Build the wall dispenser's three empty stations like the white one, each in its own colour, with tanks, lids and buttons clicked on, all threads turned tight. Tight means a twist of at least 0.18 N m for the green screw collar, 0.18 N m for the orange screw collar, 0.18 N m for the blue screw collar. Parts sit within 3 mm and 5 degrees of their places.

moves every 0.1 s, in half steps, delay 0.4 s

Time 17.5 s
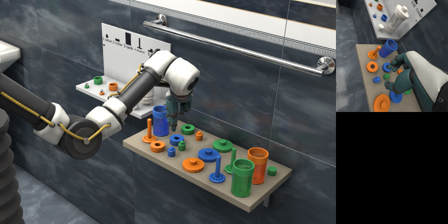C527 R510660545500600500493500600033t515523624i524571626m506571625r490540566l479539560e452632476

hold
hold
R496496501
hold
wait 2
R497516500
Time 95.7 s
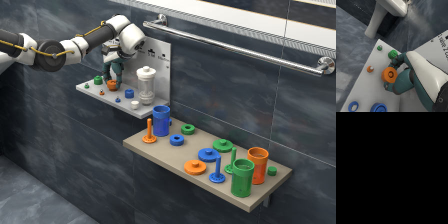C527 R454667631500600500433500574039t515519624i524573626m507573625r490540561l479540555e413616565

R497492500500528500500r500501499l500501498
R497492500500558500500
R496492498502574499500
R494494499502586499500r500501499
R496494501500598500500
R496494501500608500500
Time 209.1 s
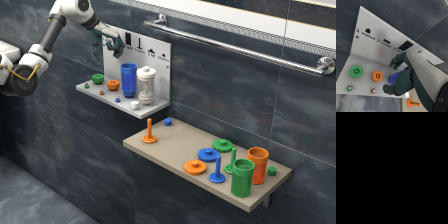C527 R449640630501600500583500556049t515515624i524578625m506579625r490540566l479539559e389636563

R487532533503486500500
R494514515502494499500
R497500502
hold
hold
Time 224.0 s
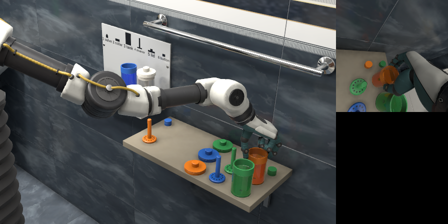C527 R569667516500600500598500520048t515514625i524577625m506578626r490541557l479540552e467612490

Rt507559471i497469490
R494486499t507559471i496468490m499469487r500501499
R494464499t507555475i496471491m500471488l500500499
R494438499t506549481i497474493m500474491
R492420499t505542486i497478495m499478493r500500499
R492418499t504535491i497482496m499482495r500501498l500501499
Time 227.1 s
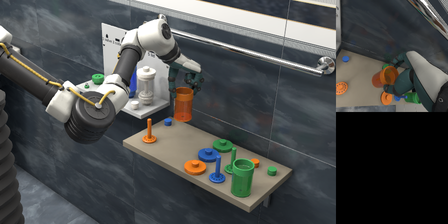C527 R515638557501600500585499553047t514514624i524576625m507577626r490543556l478541551e460621477

R401492571500464500500t506537490i496482496m497481494l500500499
R400492570500464500500t505529494i498486497m499485496r500501498l500501498
R401492568500466500500t503520497i498490499m500489498
R400492570501466502500t501514498i499493499m501493498
R400492570501464502500t500512499i499494499m501494499l501500501
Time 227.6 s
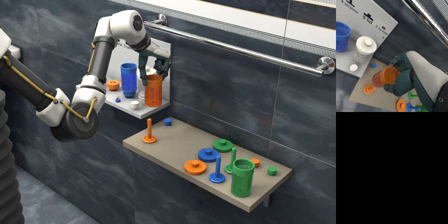C527 R494636573501600500573499568047t513514624i525575625m507577626r490543556l478542551e444637501

R402492570500464500500t500520497i499491498m500491498r500499502l501499502
R408494571500464500500t502535492i498484497m500484496r500499503l501498503
R417496576500464500500t505552480i498475493m499475491
R446502587500462500500t507561471i497469490m499470487
R477508598500462500500i497468490m499469487r500500499l500500499
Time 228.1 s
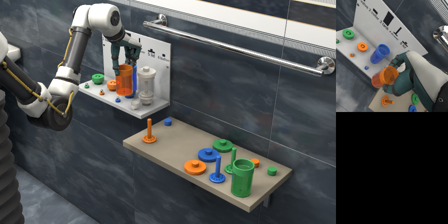C527 R469635591500600501549499587049t516513625i523576626m506577626r490544554l477543549e422641525

R503516606501462502500t506557473i497469490m499470487l500501499
R515520605503462500500t505552479i497473492m499473490
R515524585503470500500t503545484i496477494m499476492r499501499l500501499
R509522558503480500500t502538489i496481496m500480494r499501498
R505512526t501530493i498485497m500484496l500501498
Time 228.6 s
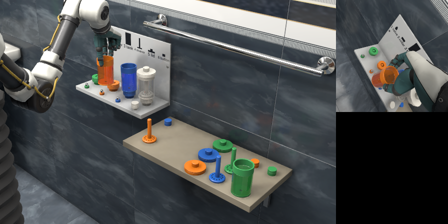C527 R451636613500600500516500599047t516515625i524576625m506577626r490543557l478541552e410635541

R502502506502498499500t500521496i499489498m501489497r500501498
R500496497502500499500t499513498i499493499m501492498r500500499
Rt499511498i499494499m501494498l501499501
Rt500517498i499493499m500492498r500499501
R497498500500500497500t502532493i498485497m500485496r500499503l501499503
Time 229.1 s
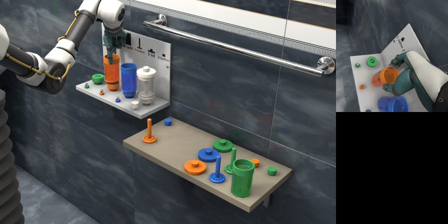C527 R454642632499600500493500600048t516514625i523576625m506577626r489544555l478542550e416625549

R497498500500500493500t505550483i498476494m499476492r500499503
R497498500501500492500t507560471i497469490m499469487
Rt507560471i497468490m498468487r500500499
R496496498t507558473i496469490m498469487l500500499
Rt507552478i496473492m498472490
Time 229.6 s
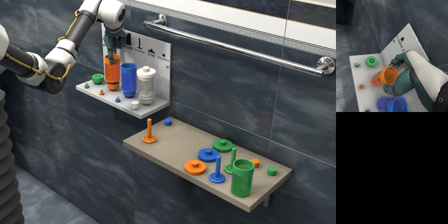C527 R454642632500600501493499600048t514513624i524576625m507577626r490543555l478542550e416625548

Rt506546484i497477494m500475492r500501499
Rt505539489i498481496m500479494r500501499l500501499
Rt504531493i498485497m500483496r500501498l500501498
R499496498t503522496i498489498m500487497
R500498500t502514498i498493499m500491498
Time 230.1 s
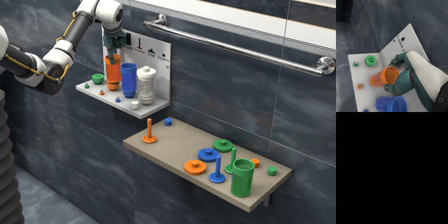C527 R454642632504600501493499600047t513515625i524576625m506578626r490543556l478542551e415626548

Rt502511498i499494499m500493498l501500501
Rt502515498i499493499m500492498r500500501
Rt502527495i499487498m499487497r500499503l501499503
Rt504546486i498478495m499478493r500499503
Rt507561471i497468490m499469487
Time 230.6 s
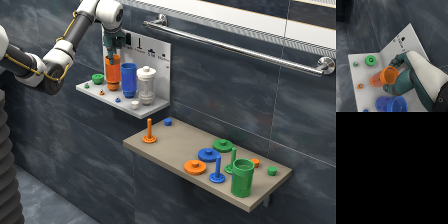C527 R454642632504600501493499600048t515513625i524576626m507578626r490544554l477543549e415626548

R496502498
R493510498t506559472i496469490r500500499l500500499
R493518498t505553477i495473491m496472489
R496520498t505547483i495477494m496476492r500501498
R496524498t506540488i496481495m497479493l500501498
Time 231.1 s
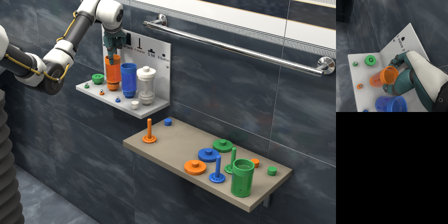C527 R454642632504600501493499600047t516514625i525575626m507577626r490543557l478542552e415626548

R496532498t507532493i497486497m499483495r499501498
R498534497t506523496i498490498m500488497
R498532497t503515498i499494499m500492498
Rt502513499i500495500m500493499
Rt502521497i499491499m500489498r500499502l501499502
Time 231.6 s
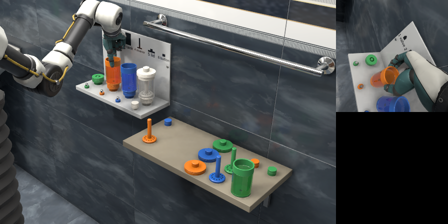C527 R454644632504600502493498600047t513514624i524575625m507577626r490543556l478542551e414627548

Rt504537490i498482496m499480494r500499503
R498514497t506555477i497473492m499471489l501499502
R498514497t507560472i497470490m499468487
R498516497r500500499
Rt506556475i496473491m498470488l500500499
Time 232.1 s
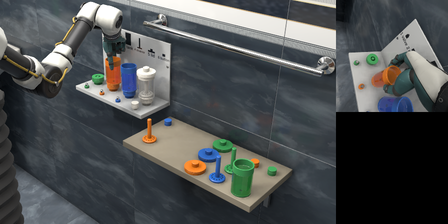C527 R454647632504600502493498600048t514513624i524575625m506578625r489543555l478542550e414628547

R496518498498500501500t506550480i494477493m496473490r500501498
Rt506543486i494481495m496477493l500501499
Rt506535491i496485497m497481495r500501498l500501499
Rt506527494i498489498m498485496r500501498l500501498
R500524497t506518498i499493499m499489498r500501498
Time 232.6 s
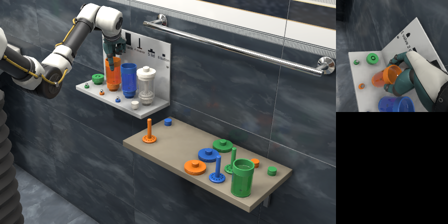C527 R454648632504600502493498600045t513515624i527573625m510577625r490543557l478541552e414628547

R500530497t504510500i499496500m500493499
Rt502513499m500492499r500500501l501500501
Rt501522496i499491498m500488497r500499502l501499502
Rt502536491i498484496m500482495r500499503l501499503
Rt504552480i497475492m499474490
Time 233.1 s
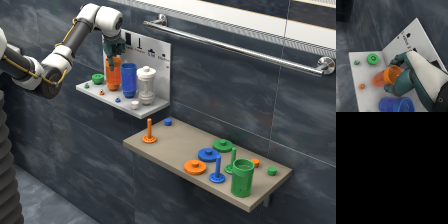C527 R454648632504600503493498600046t514514624i524574625m506577625r490544554l477543549e414628547

Rt506559473i496471491m499469488
R498506497t506558472i496471490r500500499
R498494497t506556475i497473491m499470489l500500499
R498488497t504550480i498476493m499473491
Rt503542486i499480495m500477493r500501499
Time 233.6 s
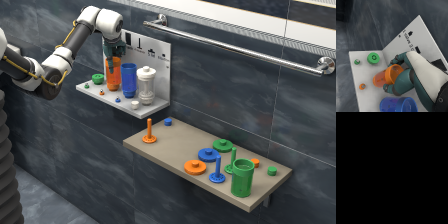C527 R454650632504600503493498600046t515514624i524574625m506577625r490543556l478542551e414629546

Rt502535490i499484496m502481494r500501499l500501499
R496494498t501527494i499488498m501485496r500501498
Rt500518497i498493499m500489498l500501499
Rt499511499i499496500m500492499
R499490498t499509499i499497500m500493499r500500501l501500501
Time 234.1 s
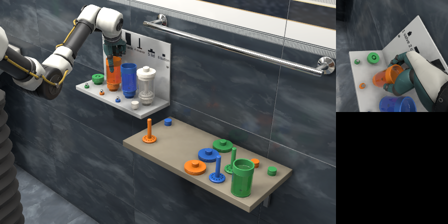C527 R454649632503600502493499600045t515515624i524574625m505577626r490543556l478542551e414628546

R499486498t499511499i499496499r500499502l501499502
Rt501520497i499492498m500489497r500499503
R497492500t502533492i498486497m500482495l501499502
Rt505548483i498478494m499475491
Rt506553479i497475493m499472489
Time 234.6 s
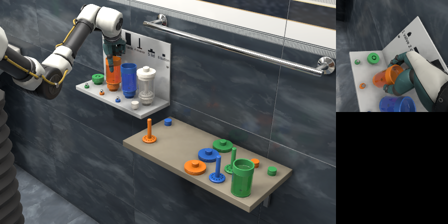C527 R454649632503600502493499600047t514513625i524574626m506578626r490544554l477543550e414628546

Rt506551480i497476493r500500499l500500499
R493500498502500496500t505545484i497479494m499475491
R488502497504500492500t504539488i497483495m499479493r499500498
R486506498505500491500t503531493i498487497m500482495r499501498l500501499
R492508499t502522496i498491498m500487496
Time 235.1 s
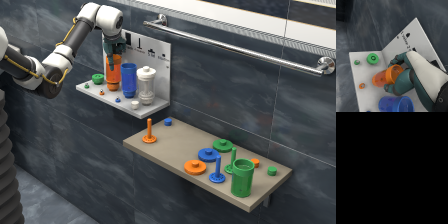C527 R454648632503600502493499600045t513515624i525573625m506577626r490543557l478541552e414628547

R496508498t502516497i499494499m500489497
Rt501513498i499496499m500491498
Rt501512498m500492498
Rt502520497i499492499m500488497r500499501l501499501
R497498500t503535491i498485497m500481494r500499502l501499502
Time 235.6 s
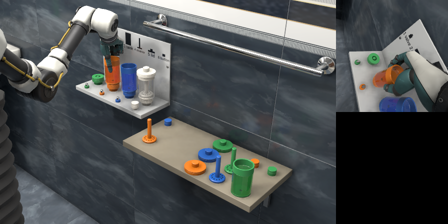C527 R452649632508600504493496600046t514514625i524573625m506577626r489544555l478542551e411630545

Rt503534492m500482495l501499501
R500498500t501511499i499496499m500494499r500501500l500501500
Rt500498500i500502500m500501500r500501498l500501499
R500498500t500496500i500504500m500504500
Rt500495500i500506500m500506500l500500499
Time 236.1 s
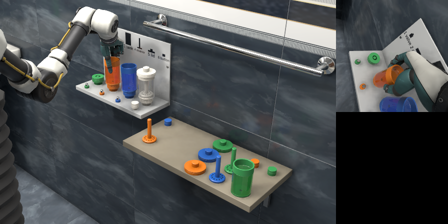C527 R452650632508600504493496600046t514514624i524573625m506577626r490543556l478541551e411631545

Rt500490500i500514500m500512500r500500503l500499501
Rt501493500i500511500m500508499r500498506l501497503
Rt501497500r500496506l501498506
R499494498r500499504l501499504
R502486499498500504500r500501503l500500502
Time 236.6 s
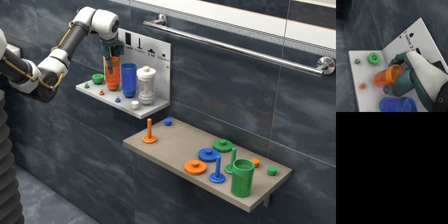C527 R453650632508600504493496600053t514510624i524577625m506581626r490543555l478542551e411630545

R504474499496500508500r500501503l500500502
R507470500493500510500r500500502
R507470500493500510500r500500502
R503480498496500508500r500499501l501500502
hold
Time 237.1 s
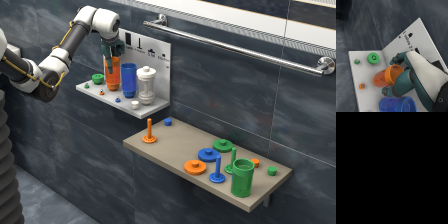C527 R453649632507600504493497600068t515505624i524588625m506588625r490541562l478540556e412630545

Rr500499501
hold
R497496500
Rt500513500i500488500m500488500
Ri500487500
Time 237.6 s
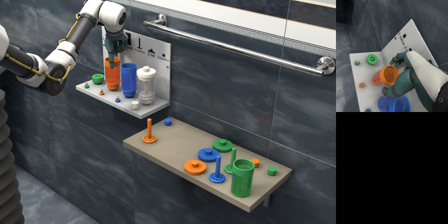C527 R455645631500600500493500600068t515505624i524588625m506588625r490541565l479540559e416626548

Rt500512500i500488500m500488500
Rt500499500i499500500m500501500
Rt502522497i498490499m500492498r500500499l500500499
Rt504545486i497479495m500481494r500500497l500500497
Rt507558473i497469491m499472489
Rt506555474r500500497
Rt507557472i497466489m499469488r500500497l501501498
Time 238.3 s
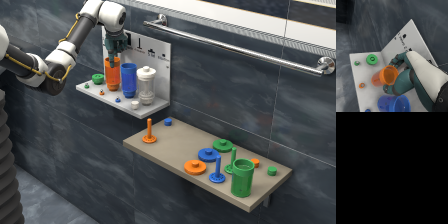C527 R455645631500600500493500600052t515512625i524579626m506579625r490540566l479540559e416626548

Rl501501498
Rt506556472r500500497l501501498
Rt506556473i497467490r500501497l500500498
Rt505552477i497470492m501472490l500500498
R497498500t504547482i498473493m501475492r500501497l500500498
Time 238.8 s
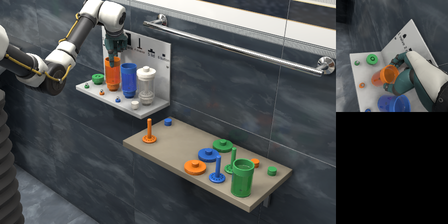C527 R455645631500600500493500600047t515517624i523579625m505579625r490540562l479540556e416626548

R494504499502500496500t503544484i498474494m500477493l500501498
R494514499t502542485i498476494m499478493r500501498
R494524499502500496500t502541487i497477495m499479494
R496532498t503541487r500501499
R496534498t505549481i497473493m500475492r499501499
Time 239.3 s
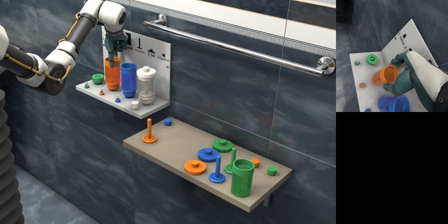C527 R455645631500600500493500600047t516516625i524578625m506578625r490541558l479541553e416626548

Rt507555475i497470491m500472489
Rt508557473i497468491m499470489
Rt508558472
Ri496468490
R497518500
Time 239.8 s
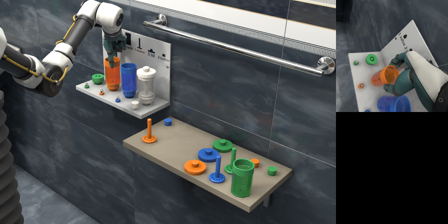C527 R454645631503600502494498600048t514515624i524578625m506578625r490542556l478542551e415627547

R497498500t507556474i496470491m501472489
R499490498t507554477i497471492m501473490
R499488498t507552478i498472492m501474490
Rt506550480i498474493m500475491
Rt505547483i498475494m500477493
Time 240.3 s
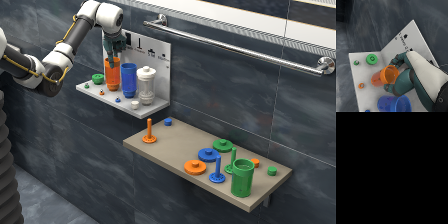C527 R454645631503600502493499600047t514515624i524577625m504578625r489543556l478542551e415627547

Rt505545484i497477494m500478493
Rt503534491i498483497m500483496
R497494500t501512499i499494500m500494499
R497496500t500499500i500501500m500501500
Rt500497500i500503500m500503500
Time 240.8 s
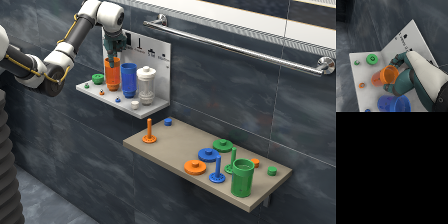C527 R454645631502600500493500600047t514515624i524577625m505578625r489543556l478542551e415627548

Rt500496499i500505499m500505499
Rt501487499i500513499m500514499r500500503l500499502
Rt501490500i499510500m500510500r500499504l501498505
Rt501495500i499504500m500503500r500498507l500499504
R497494500t500502500r500499504
R496470498i500497500r500501504l501498503
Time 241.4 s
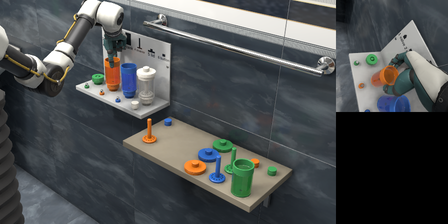C527 R454645631503600501493499600055t514511624i524581625m506581625r489543556l478542551e415627547

R498444494i500499500r501499503l501499504
R504434479500506500500m501500500r500499503l501499503
R512440460500514500500r500499502
R523462432500524500500l500500501
R532484410498530501500r500500501
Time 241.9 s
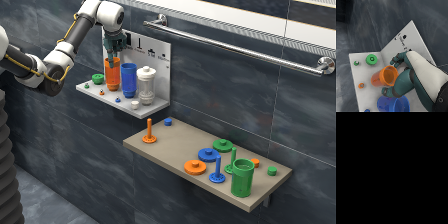C527 R454643631502600501493499600069t515504624i524588625m506588625r490541562l478540556e415626548

R535502398498534501500
R537508394498536501500
R537510394498538501500
R541510396500538500500
R546512399499538498500
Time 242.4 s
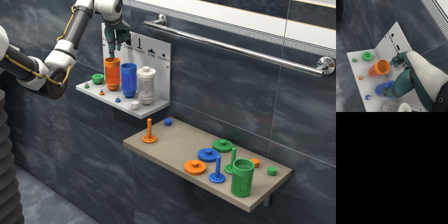C527 R459632619502600501508499600068t515505624i524588625m507588625r490540566l478539559e418629544

R555512405497538500500
R564514413498538501500
R574518418500538500500
R578520420500538500500
R579520422500538500500
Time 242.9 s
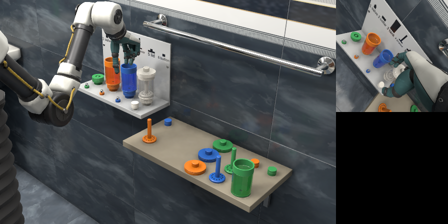C527 R469635593502600500539499592068t515505624i524588625m507588625r490540566l478539560e426640523

R577518423500538500500
R579518422500540500500
R579518422500540500500
R582520422500540500500
R580520424500540500500
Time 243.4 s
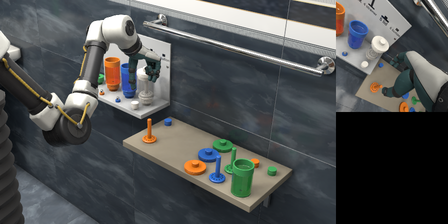C527 R488640572502600499567500574068t515505624i524588625m507588625r490540566l478539560e443638496

R580520421500540500500
R580520421500540500500
R582518422500538500500
R578518425500538500500
R580518424499540498500
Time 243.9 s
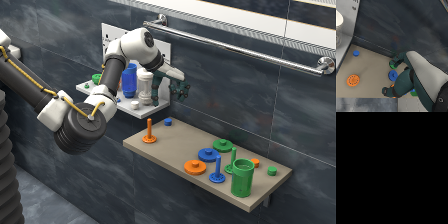C527 R508646553501600499588500548068t515505624i524588625m507588625r490540566l478539560e457623470

R579520422500540497500
R579520419502540499500
R576518419500538500500
R575516417500536500500
R571518415499536498500
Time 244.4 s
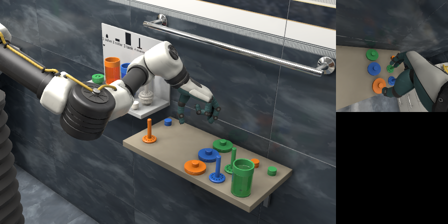C527 R529652533500600499599501516068t515505624i524588625m507588625r490540566l478539560e464605459

R567516416499534498500
R554514429499528498500
R540510447499520498500
R520504470499512498500
hold
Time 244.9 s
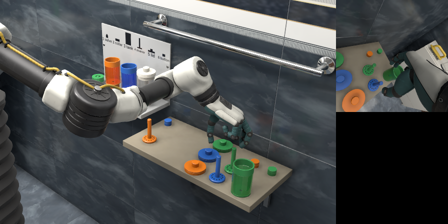C527 R549657513499600500599501483068t515505624i524588625m507588625r490540566l478539560e464605460

hold
hold
hold
R493514500502500499500
R491530502
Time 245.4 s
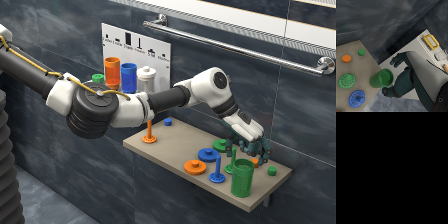C527 R558660501500600500595500468068t515505624i524588625m507588625r490540566l478539560e465609465

R493534500
R496524501
R496512501
hold
hold
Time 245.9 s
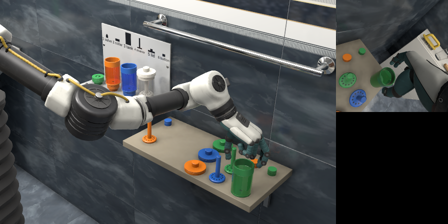C527 R557663501500600500595500468068t515505624i524588625m507588625r490540566l478539560e464611466

Rt500508500i500493500m500494500
Rt500514500i500487500m500488500
Ri500487500m500488500
Rt500511500i500490500m500489500
Rt501521497i499492499m499492498r500500499l501500499
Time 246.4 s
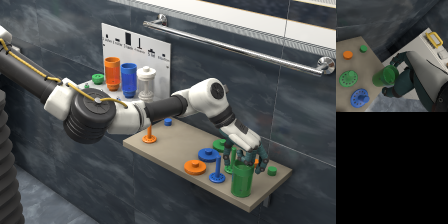C527 R557667502500600500595500468068t515505624i524588625m507588625r490540566l478539560e463613467

Rt504544487i498482496m499483494r500500497l501500497
Rt507559473i497473492m499474489
Rt507556474i497472492r500500497
Rt507558472i497467490m499468488r500500497l501501497
hold
